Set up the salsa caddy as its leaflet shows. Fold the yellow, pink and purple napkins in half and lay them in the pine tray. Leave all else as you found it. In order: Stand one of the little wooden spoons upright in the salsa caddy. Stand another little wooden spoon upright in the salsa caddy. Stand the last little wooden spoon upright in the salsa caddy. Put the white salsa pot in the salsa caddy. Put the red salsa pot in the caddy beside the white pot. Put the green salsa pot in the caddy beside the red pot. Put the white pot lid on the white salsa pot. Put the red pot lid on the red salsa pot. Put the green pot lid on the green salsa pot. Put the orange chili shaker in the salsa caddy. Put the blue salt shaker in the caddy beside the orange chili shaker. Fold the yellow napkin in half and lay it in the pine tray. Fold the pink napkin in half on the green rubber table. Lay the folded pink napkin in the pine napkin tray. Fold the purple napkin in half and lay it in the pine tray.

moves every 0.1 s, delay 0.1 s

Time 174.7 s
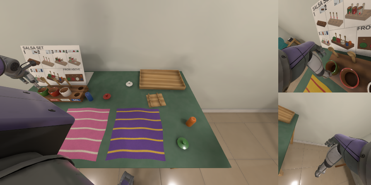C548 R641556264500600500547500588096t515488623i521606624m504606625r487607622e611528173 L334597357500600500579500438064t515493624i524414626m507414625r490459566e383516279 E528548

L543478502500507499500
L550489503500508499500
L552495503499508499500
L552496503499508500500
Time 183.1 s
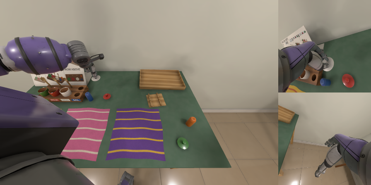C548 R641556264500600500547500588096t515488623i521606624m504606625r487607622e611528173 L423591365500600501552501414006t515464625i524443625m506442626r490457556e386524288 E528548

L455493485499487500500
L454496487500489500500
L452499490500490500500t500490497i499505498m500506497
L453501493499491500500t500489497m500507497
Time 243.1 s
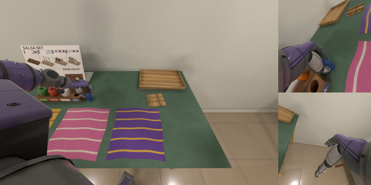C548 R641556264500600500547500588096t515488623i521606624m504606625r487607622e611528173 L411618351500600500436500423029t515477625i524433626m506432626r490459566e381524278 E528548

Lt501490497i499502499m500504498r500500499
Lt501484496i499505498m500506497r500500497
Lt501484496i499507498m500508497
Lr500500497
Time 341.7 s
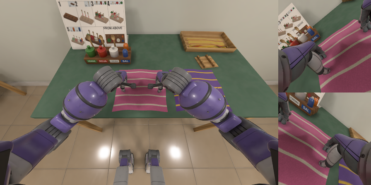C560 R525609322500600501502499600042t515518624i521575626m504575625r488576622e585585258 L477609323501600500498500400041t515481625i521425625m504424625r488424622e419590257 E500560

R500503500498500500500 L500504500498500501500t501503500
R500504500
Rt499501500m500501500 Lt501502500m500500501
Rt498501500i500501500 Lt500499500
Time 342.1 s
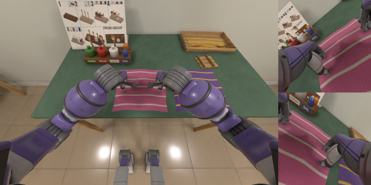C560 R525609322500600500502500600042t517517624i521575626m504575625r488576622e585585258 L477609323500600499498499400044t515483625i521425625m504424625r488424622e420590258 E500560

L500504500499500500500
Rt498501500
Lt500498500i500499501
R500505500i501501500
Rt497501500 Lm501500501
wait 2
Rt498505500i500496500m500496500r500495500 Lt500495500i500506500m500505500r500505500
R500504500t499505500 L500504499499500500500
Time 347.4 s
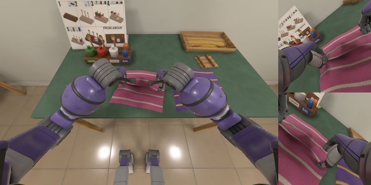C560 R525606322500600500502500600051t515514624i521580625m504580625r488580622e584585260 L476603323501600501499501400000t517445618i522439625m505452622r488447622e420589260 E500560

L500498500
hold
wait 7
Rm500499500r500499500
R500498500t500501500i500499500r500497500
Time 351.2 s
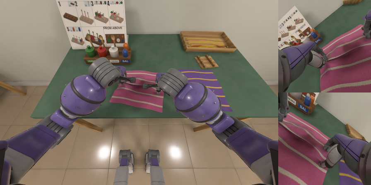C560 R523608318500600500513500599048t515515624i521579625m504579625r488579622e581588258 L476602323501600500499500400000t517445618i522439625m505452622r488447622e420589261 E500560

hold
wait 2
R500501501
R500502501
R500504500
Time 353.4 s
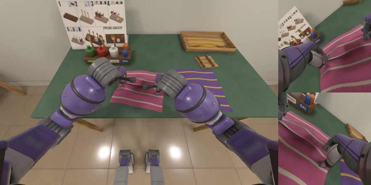C560 R523609318500600500513500599048t515515625i521578625m504579625r488578622e581588257 L476602323501600500499500400000t517445618i522439625m505452622r488447622e420589261 E500560

Ri500489500r500488500
R500504498t500511500i500489500m500501500r500494500
Rt500503500i500498500m500497499r500497500
Rt501513496i500493498m500492498r500497500
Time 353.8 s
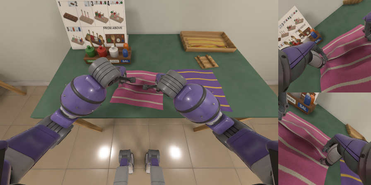C560 R523609318500600501512499599028t515527624i521565625m504576626r488567622e581588257 L476602323501600500499500400000t517444618i522439625m505452622r488447622e420589261 E500560

Rt502522492i499488496m500486497
Rt503524491i499487496m500488497
R500503499t502515494i500491497m500491498r500497500
R500503500i500492497m500494499r500496500
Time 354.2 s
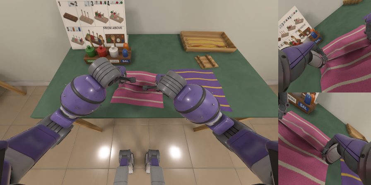C560 R523610318500600500512500599001t517544619i520557623m504562622r488564622e581588257 L476602323501600500499500400000t517444618i522439625m505452622r488447622e420589261 E500560

R500503500t501510496i500491497m500496500r500496500
R500504500m500497500r500497500
Rt501508497i500492498r500497500
Rt500505499i500494499m500499500
Rt500502501i500496500m500500501
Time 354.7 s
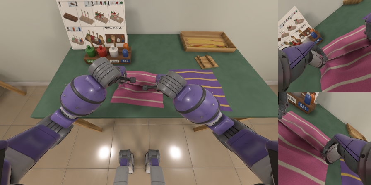C560 R523610318500600501513499599000t517543620i521556624m504559623r488558622e581588257 L476602323501600500499501400000t517444618i522439625m505452622r488447622e420589261 E500560

Rt499499501i500497500m500501501r500498500
R500504500t499497502i500498500m500501501
Rt499496502i500499500m500501501r500498500
R499504499t499496502i500501501
Rt500496502m500501501
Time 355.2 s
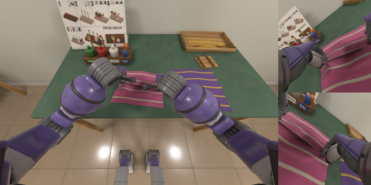C560 R523610318500600501513499599001t516541622i521555624m504559624r488556622e581588257 L476602323501600500499500400000t517444618i522439625m505452622r488447622e420589261 E500560

Rt500495502i500502501r500499500
hold
R500504499r500499500
hold
Rt500501500i500499500m500499500
Rt501510496i500494498m500496499
Rt502519492i499488496m500494498
R500503499t502520491i499487495m500494498r500499499
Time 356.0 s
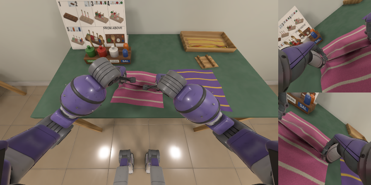C560 R523610318500600501513499599000t516541622i521555624m504558624r488555622e581588257 L476602323501600500499500400000t517444618i522439625m505452622r488447622e420589261 E500560

Rt502520491i499487495r500498499
R500504499t503520490i500486494m500496498r500498500
Rt503521490i500485494r500498500
hold
Rm501496499
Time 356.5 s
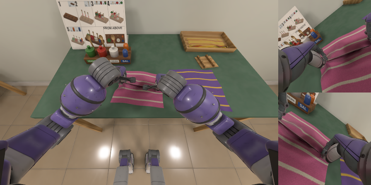C560 R523610318500600501513499599000t516543622i521555624m504554623r488552622e581588257 L476602323501600500499500400000t517444618i522439625m505452622r488447622e420589261 E500560

R499503499
Rr500499500
Ri498485494
hold
Rt502522490
Rm500496499
hold
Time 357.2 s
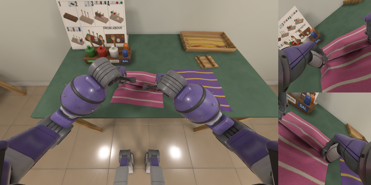C560 R523609318500600501513499599000t516543623i521555625m504553624r488551621e581588257 L476602323501600500499500400000t517444618i522439625m505452622r488447622e420589261 E500560

Ri498484493m500496498r500499500
R500504499t502523489
R500502499 L500499500
R501500500 L501497500501500500500
R501496501501499500500 L501494501
R501491502 L500491501502500500500
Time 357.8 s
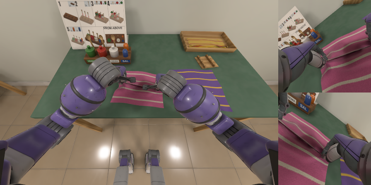C560 R523609318500600500512500599000t515543623i519555625m504553623r488550621e581588257 L477601323501600501499501400000t517444618i522439625m505452622r488447622e421589261 E500560

R500488503502498499500 L500490500502500500500
R500487503502498499500 L499490500502500500500
R500488502502498500500 L500490501502500500500
R500488502502499500500 L500490501502500501500
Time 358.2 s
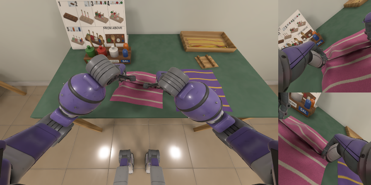C560 R523604319501600503510497599000t515543623i519555625m504553623r488550621e581587259 L476597323501600504499504400000t517444618i522439625m505452622r488447622e421588262 E500560

R500488503502499500500 L500490501502500501500
R500488503502498500500 L500490501502500500500
R500488503502498500500 L500490501503500500500
R500489503502498500500 L500490501503500500500
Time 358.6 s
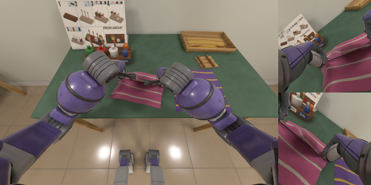C560 R523599320501600506508494600000t515543623i519555625m504553623r488550621e581586261 L477593324500600507499507400000t517444618i522439625m505452622r488447622e421587264 E500560

R500488503502499500500 L499490502503500500500
R501488503502499500500 L500491502503500500500
R500489503503499500500 L500491502503500500500
R500489504503499500500 L500491503502500500500
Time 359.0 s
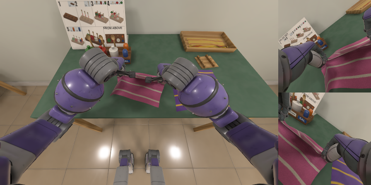C560 R523594322500600510505490599000t515543623i519555625m504553623r488550621e581585263 L477588325500599512499512401000t517444618i522439625m505452622r488447622e422586266 E500560

R500488504503500500500 L500490503502500500500
R500488504503500500500 L500491503503500500500
R500489504503499500500e502494506 L500491503503500500500
R500489504503499500500 L500491503503500500500
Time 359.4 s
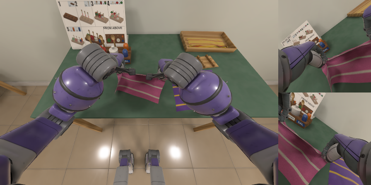C560 R523589324500599514505486599000t515543623i519555625m504553623r488550621e581584265 L476584326500599515499515401000t517444618i522439625m505452622r488447622e422586267 E500560

R500489504503499500500 L500490503503500500500
R500489504503500500500 L500491503503500500500e498496505
R500488504503500500500 L500491503503500500500e498495505
R500488504503499499500 L500491503503500500500
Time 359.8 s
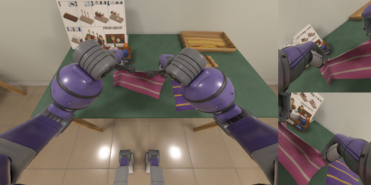C560 R523584326500598519504481598000t515543623i519555625m504553623r488550621e581581268 L476580328500598520499520402000t517444618i522440625m505452622r488447622e422584270 E500560

R500489504503499499500 L499490503503499500500
R500489504503499500500 L500490503503499500500
R501489504503500500500 L500490503503500500500
R501489504503500500500 L500491502503500500500
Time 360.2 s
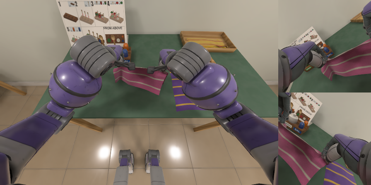C560 R523579328501597523502477597000t515543623i519555625m504553623r488550621e581580270 L476576329500597524500524403000t517444618i522440625m505452622r488447622e422583271 E500560

R500488504503499500500 L500491503503500500500
R500488504503499500500 L500491503503500500500
R500489504503500500500 L500491503503500500500
R500489503503500500500 L500491503503500500500
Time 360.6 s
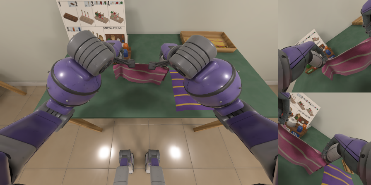C560 R523574330501596527502473596000t515543623i519555625m504553623r488550621e580578273 L476572331500596529499529404000t517444618i522439625m505452622r488447622e422581273 E500560

R500489504503499500500 L500491503502500500500
R500489504503499500500i501483493 L500491503502500500500t498514507i499499501m499496504r500502500
R500493503 L500494502502500500500t498513507i499502501m499498504r500503500
R500497501501500500500m500495498 Li499504501r500502500
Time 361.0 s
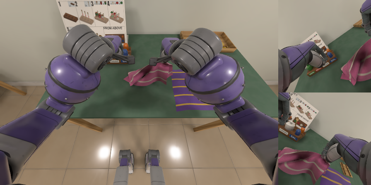C560 R523570331500595531501469595000t515543623i520555625m504553623r488550621e580577274 L476568332500595532499532405000t517445619i522439625m505452622r488447622e423580275 E500560

Rr500499500 Li499506500m500499501
Li500507500
L500500500t499501500i500507499
Lt500496498i500504498m500501499
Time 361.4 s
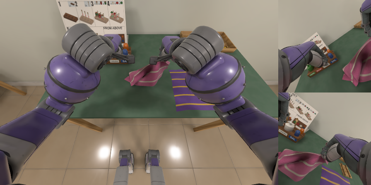C560 R523569332500595532501468595000t515545622i523553625m504553624r488549621e580577274 L476568332500594533499533406000t516456625i521444626m504450625r488449622e423580275 E500560

Lt500496498
Lt500495499
Lt500496499
hold
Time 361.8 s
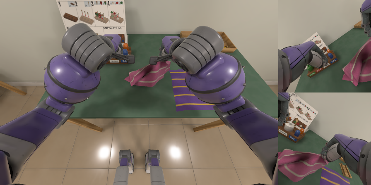C560 R523569332500595532501468595000t515545622i523553625m504553624r488549621e580577274 L476568332500594533499533406000t516456624i521445625m504450625r488449622e423580275 E500560

hold
hold
hold
hold
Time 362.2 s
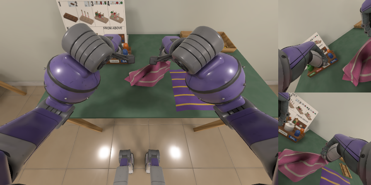C560 R523569332500595532501468595000t515545622i523553625m504553624r488549621e580577274 L476568332500594533499533406000t516455624i521445625m504450625r488449622e423580275 E500560

hold
hold
hold
hold
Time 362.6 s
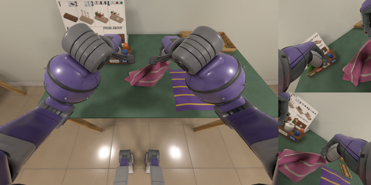C560 R523569332500595532501468595000t515545622i523553625m504553624r488549621e580577274 L476568332500594533499533406000t516455624i521445625m504450625r488449622e423580275 E500560

hold
hold
hold
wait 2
L502503500499500499500t500497499
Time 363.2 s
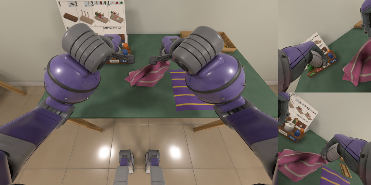C560 R523569332500595532501468595000t515545622i523553625m504553624r488549621e580577274 L476568332500594533499533406000t516455624i521445625m504450625r488449622e423580275 E500560

L503507501497500498500t499505500i500496500m500493501r499493501
L505510501495501497500t499520501i500484501m500484501r499481501
L506512501494501497500t500529501i500479501m500475501r500477500
L507513501494500496500t500526500i500480500m500482500r501478499
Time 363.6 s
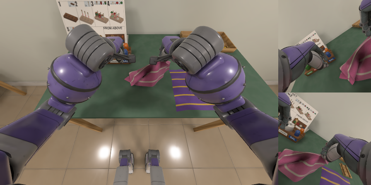C560 R523569332500595532501468595000t515545622i523553625m504553624r488549621e580577274 L478572332504596526500526404025t515472625i521431626m504434626r487432623e424582274 E500560

L507513501494500496500m500485499
L506513501494501496500
L506514501494501496500r500498500
L507514501494501496500
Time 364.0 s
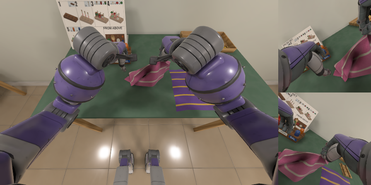C560 R523569332500595532501468595000t515545622i523553625m504553624r488549621e580577274 L481577332509598519500519402052t515487625i521420626m504420625r488419622e426583273 E500560

L507514501494500496500
L507513502494500496500
L507513501494501496500
L506514501494501496500
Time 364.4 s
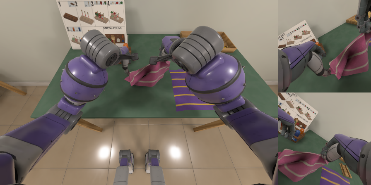C560 R523569332500595532501468595000t515545622i523553625m504553624r488549621e580577274 L484583333515598510501510400053t515487624i521419626m504419625r488419622e429585271 E500560

L506514501494501496500
L506514501495500497500
L505514501497500498500
L505515500498500499500
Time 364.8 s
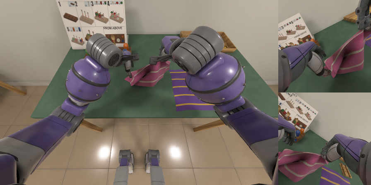C560 R523569332500595532501468595000t515545622i523553625m504553624r488549621e580577274 L487590333520598501500501400053t515487624i521419626m504419625r488419622e431588269 E500560

L505515500
L505515500
L505514500
L504515500
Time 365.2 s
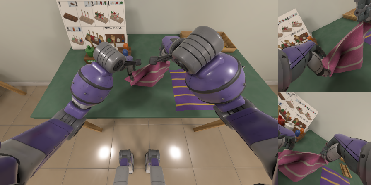C560 R523569332500595532501468595000t515545622i523553625m504553624r488549621e580577274 L490596333521598500500500400053t515487624i521419626m504419625r488419622e432590266 E500560

L504514500
L503511500
L503508500
hold
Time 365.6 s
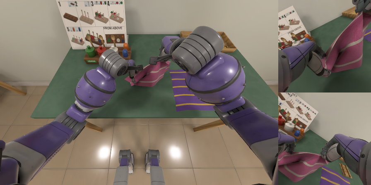C560 R523569332500595532501468595000t515545622i523553625m504553624r488549621e580577274 L491601333521598500500500400053t515487624i521419626m504419625r488419622e432591264 E500560

hold
L500500500
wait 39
Lt500498500i500501500r500501500
Ri497486494 L501500500t500494500i500505500m500505500r500505500
L503501500
L504502500t500495500i500505500m500505500r500505500
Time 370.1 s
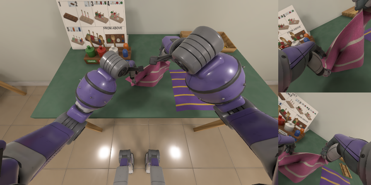C560 R523569332500595532501468595000t514545622i523552625m504554624r488549621e580577274 L491601333521598500500500400050t515485624i521421626m504420625r488420622e432591264 E500560

L503501500t500496500i500506500m500505500r500505500
Lt500496500i500506500m500505500r500505500
L500500500t500496500i500506500m500505500r500505500
Lt500496500i500506500m500505500r500505500
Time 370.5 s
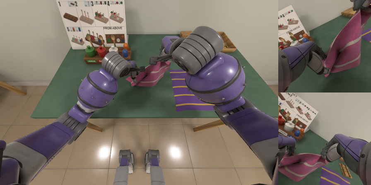C560 R523569332500595532501468595000t514545622i522552625m504554624r488549621e580577274 L493602333521598500500500400035t515479625i521429626m504428625r488428622e433591264 E500560

Lt500496500i500506500m500504500r500506500
Lt500495500i500506500m500505500r500506500
Lt500495500i500506500m500505500r500506500
Lt500495500i500506500m500505500r500506500
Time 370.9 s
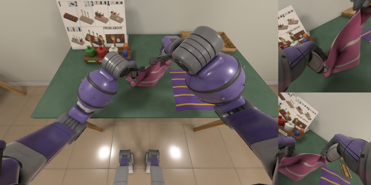C560 R523569332500595532501468595000t514545622i522552625m504554624r488549621e580577274 L493602333521598500500500400023t515474625i521437626m504434625r488435622e433592264 E500560

Lt500495500i500506500m500505500r500506500
Lt500495500i500506500m500505500r500506500
Lt500495500i500506500m500505500r500506500
Lt500495499i500507499m500505500r500506500
